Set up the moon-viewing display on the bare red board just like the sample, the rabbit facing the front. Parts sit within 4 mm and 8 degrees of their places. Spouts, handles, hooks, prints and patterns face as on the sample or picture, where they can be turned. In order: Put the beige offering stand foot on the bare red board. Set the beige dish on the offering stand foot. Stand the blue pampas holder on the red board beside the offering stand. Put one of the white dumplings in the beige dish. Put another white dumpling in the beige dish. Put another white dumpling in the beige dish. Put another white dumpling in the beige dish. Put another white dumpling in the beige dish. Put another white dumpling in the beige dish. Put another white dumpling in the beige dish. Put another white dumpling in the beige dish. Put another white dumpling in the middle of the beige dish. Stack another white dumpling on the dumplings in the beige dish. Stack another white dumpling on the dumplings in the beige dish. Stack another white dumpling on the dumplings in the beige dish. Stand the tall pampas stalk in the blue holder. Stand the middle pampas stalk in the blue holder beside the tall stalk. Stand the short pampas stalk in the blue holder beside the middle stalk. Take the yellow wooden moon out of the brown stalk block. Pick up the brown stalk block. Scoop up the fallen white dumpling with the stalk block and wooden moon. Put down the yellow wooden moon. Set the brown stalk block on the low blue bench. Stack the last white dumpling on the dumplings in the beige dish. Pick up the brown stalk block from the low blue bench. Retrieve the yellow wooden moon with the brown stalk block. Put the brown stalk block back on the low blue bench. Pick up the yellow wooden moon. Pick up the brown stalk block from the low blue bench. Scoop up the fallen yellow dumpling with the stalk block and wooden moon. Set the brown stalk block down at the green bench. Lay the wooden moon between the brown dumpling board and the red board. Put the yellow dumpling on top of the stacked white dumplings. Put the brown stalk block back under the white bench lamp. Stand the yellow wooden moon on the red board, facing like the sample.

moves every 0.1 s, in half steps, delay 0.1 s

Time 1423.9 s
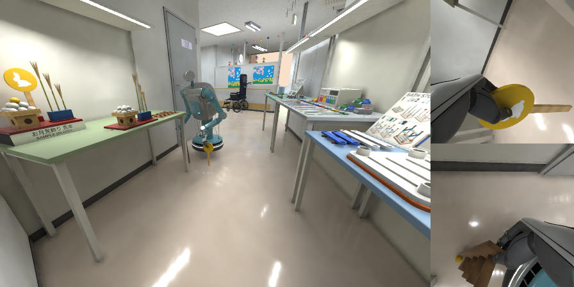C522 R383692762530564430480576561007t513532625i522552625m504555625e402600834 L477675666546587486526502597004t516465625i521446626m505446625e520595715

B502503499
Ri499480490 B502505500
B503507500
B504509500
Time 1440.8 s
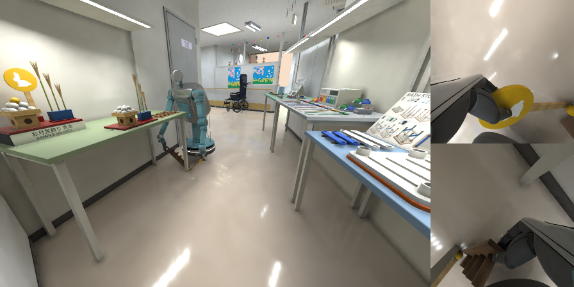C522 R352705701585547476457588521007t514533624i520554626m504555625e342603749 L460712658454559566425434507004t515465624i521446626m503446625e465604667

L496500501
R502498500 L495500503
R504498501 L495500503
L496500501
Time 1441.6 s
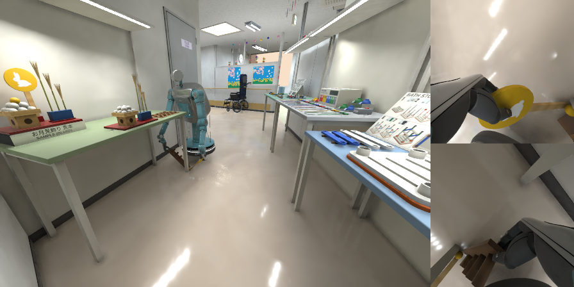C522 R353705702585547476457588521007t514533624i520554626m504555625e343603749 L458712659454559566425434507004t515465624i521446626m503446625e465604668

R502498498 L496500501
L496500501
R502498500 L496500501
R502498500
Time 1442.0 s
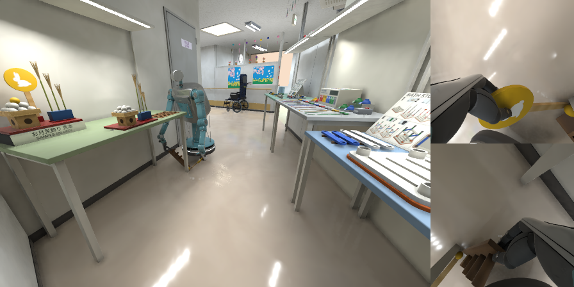C522 R353705701585547476457588521007t514533624i520554626m504555625e343603749 L457712659454559566425434507004t515465624i521447626m503446625e464604668

L498500502
hold
hold
hold
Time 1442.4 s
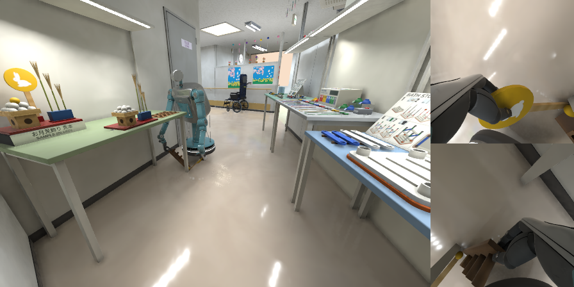C522 R353705701585547476457588521007t514533624i520554626m504555625e343603749 L457712659454559566425434507004t515465624i521447626m503446625e464604669

hold
hold
R502496500
hold
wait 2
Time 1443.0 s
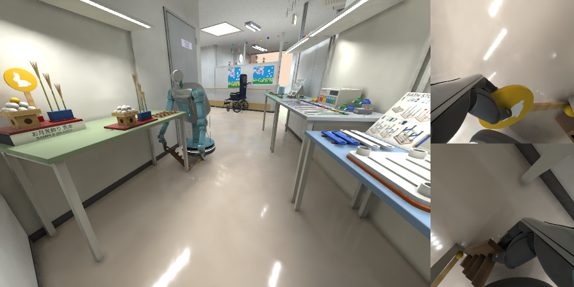C522 R354705701585547476457588521007t514533624i520554626m504555625e343603750 L457712659454559566425434507004t515465624i521447626m503446625e464604669

hold
L500498498
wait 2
R502500500 L502500498502498500500
L502498498
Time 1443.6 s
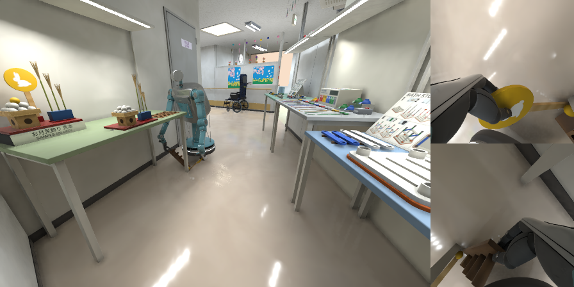C522 R354705701585547476457588521007t514533624i520554626m504555625e343603750 L457712659454559566425434507004t515465624i521446626m503446625e464604669

hold
L502498500
R500498500498500498500 L502500498502500500500
L502498498502498500500
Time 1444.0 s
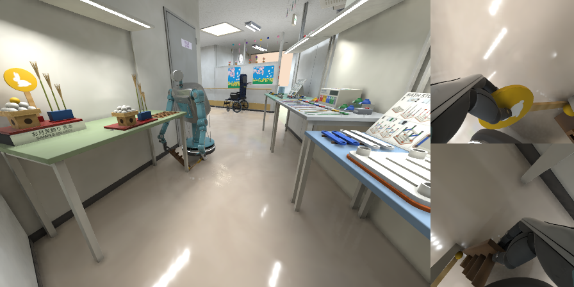C522 R354705701585547476457588521007t514533624i520554626m504555625e343603749 L457711659453559566425434506004t515465624i521446626m503446625e464604668

R502498500 L498496498
R504498501 L498496500
R504498499 L498496502
R504498499 L500494502
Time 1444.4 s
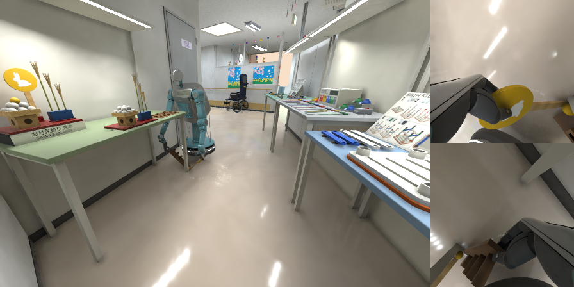C522 R354705701585547476457588521007t514533624i520554626m504555625e344603750 L457711659453558566425434505004t515465624i521447626m503446625e464604668

R504498499t504536483 L500494502
R504498501 L498494500
R504498499 L498494500
R504498499 L498496502
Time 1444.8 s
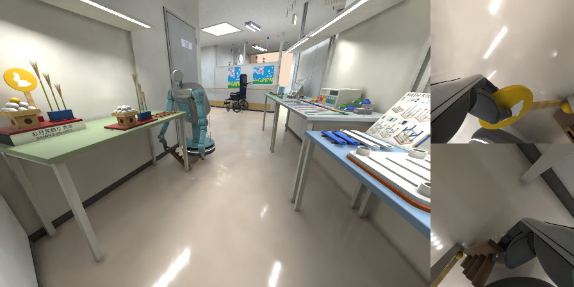C522 R355705701585547476457588521007t514533624i520554626m504555625e344603750 L457710659453558566425434505004t515465625i521447626m503446625e466604670

L498496500
R502498500
R502498500 L500498500
hold
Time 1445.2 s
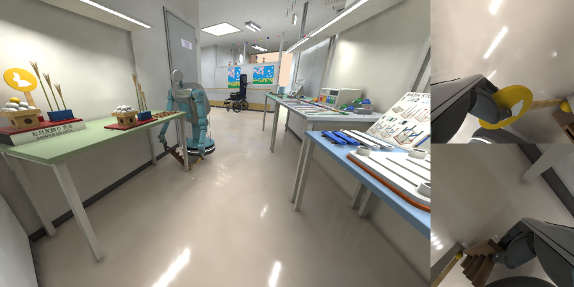C522 R356705701585547476457588521007t514533624i520554626m504555625e344603750 L457709659453558566425434505004t515465625i521447626m503446625e466605671

hold
hold
R498500500
R498500502 L498502502500500502500
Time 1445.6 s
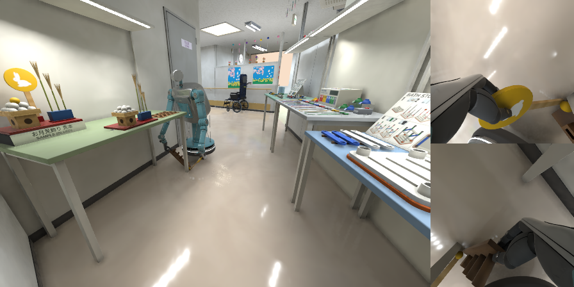C522 R356705701585547476457588521007t514533624i520554626m504555625e344603750 L457709659453558566425434505004t515465625i521447626m503446625e466605671

R496500501498502498500
R495502503
R496502501
R496500499498500498500 L498502500502500502500
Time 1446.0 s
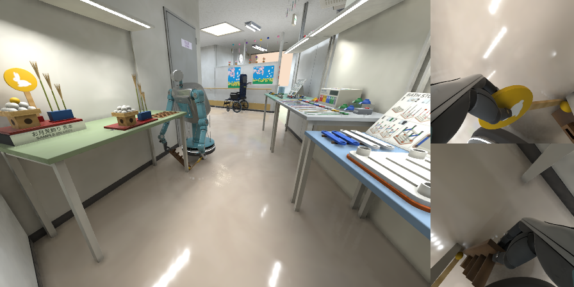C522 R355705701585547475458588521007t514533624i520554626m504555625e344603749 L456709659452558566426433505004t515465625i521447626m503446625e466605671

R496502501
R496502501498500498500 L500502500500500502500
R498500502
R498500502 L500500502500500502500
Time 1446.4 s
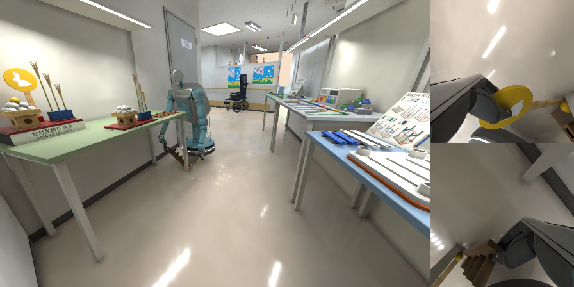C522 R354706701585546475458588520007t514533624i520553626m504555625e344602747 L456710659452557566426432505004t515465625i521447626m503446625e466605670

hold
L498498500
L496498499
L498498502502500502500t498484494m501504498
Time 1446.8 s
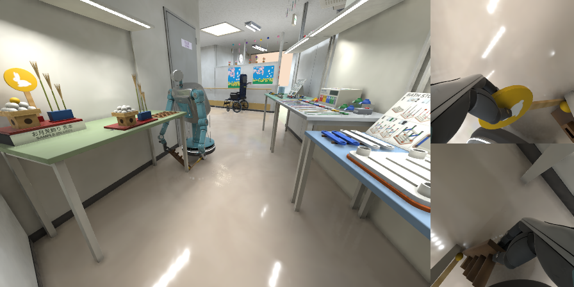C522 R354706701585546475458588520007t514533624i520553626m504555625e343602746 L456709659451557566427432505004t515465625i521447626m503446625e466605671

L498498502
hold
hold
L498500502
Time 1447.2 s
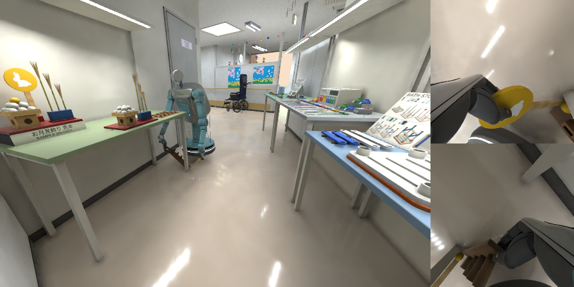C522 R354706701585546475458588520007t514533624i520553626m504555625e343602746 L455709660451556567428431505004t514465624i521447626m504446625e466605671

hold
L500498500500500502500
hold
L500500500
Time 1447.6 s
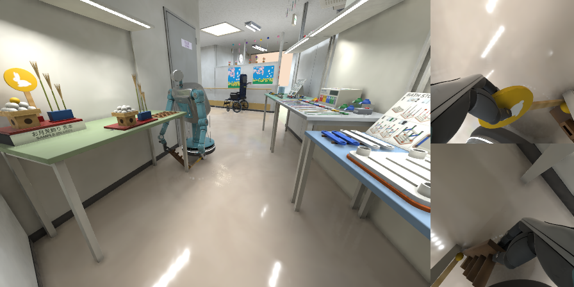C522 R354706701585546475458588520007t514533624i520553626m504555625e343602746 L455709660451556567428431505004t514465624i521447626m504446625e466605671

hold
hold
R502498498 L500498500
R504496499 L502496500502498500500
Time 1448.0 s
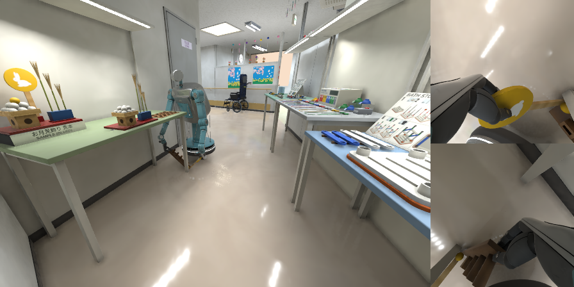C522 R354706701585546475458588520007t514533624i520553626m504555625e343602746 L455709660451556566428431505004t514465624i521447626m504446625e466605671

R507496497 L502496500
R506496499500502498500 L502496498502498500500t500484495
R507496497 L502494498504496499500
R507496497 L502494498
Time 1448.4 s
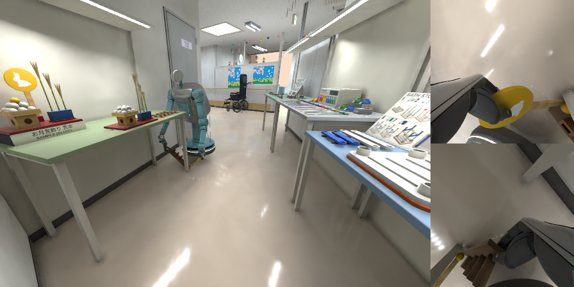C522 R355706701585546474458588520007t514533624i520553626m504555625e344603747 L455708660450555567428431503004t514465624i521447626m504446625e466605671

R509496498500502500500 L502494500502498500500
R509494498 L502494500502498500500
R506496499 L502496500502498500500
R504498499 L502498498502498500500
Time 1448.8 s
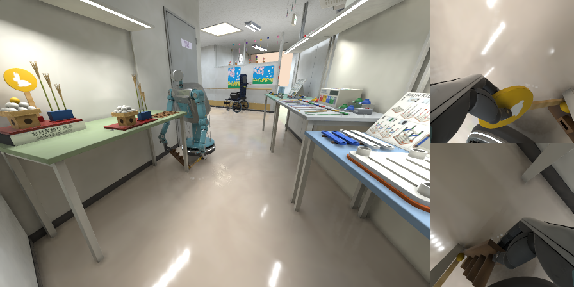C522 R356705700584547473457588521007t514533624i520553626m504555625e345604750 L456707660449554567428431500004t514465625i521447626m504446625e467605671

L502498500
hold
hold
hold
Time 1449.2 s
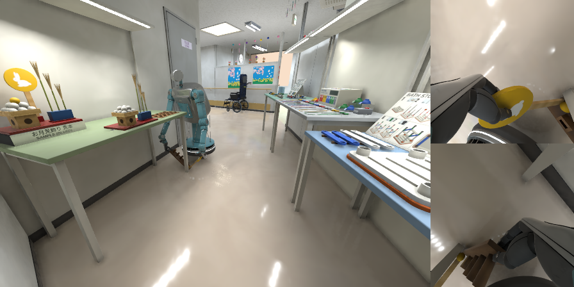C522 R357705700584547473457588521007t514533624i520553626m504555625e345604750 L456707659448554566428431499004t514465625i521447626m504446625e467604671

R502498500
R504498499 L500498500
R504498499 L502498498502500502500
R507498497 L502498498
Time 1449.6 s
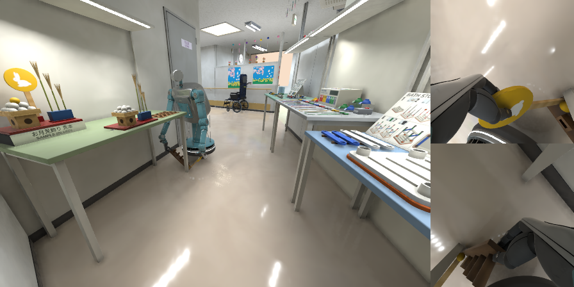C522 R357705700584547473457588521007t514533624i520553626m504555625e345604750 L456707659448554567428431499004t514465625i521447626m504446625e467604671

R509498498 L502496498
R509498498 L502496500500500502500
R509498498 L502498500
R507498497500500498500 L502498500502500502500
